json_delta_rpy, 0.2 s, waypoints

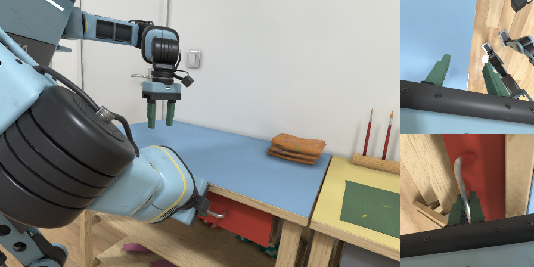R 525 0 696, 52 56 -64, 43 47 77, 10. L 398 139 908, 0 0 -100, -77 -63 0, 60. Base. Camera 375 -587 1058, 19 95 -23, 98 -18 9

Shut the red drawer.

{"right": {"position": {"x": 3.3, "y": 2.4, "z": 1.0}, "rotation": {"roll": 0.1, "pitch": 0.3, "yaw": -0.3}, "grip": 0.07}, "left": {"position": {"x": 0.0, "y": -1.0, "z": -0.6}, "rotation": {"roll": 0.1, "pitch": 0.3, "yaw": 0.7}}}
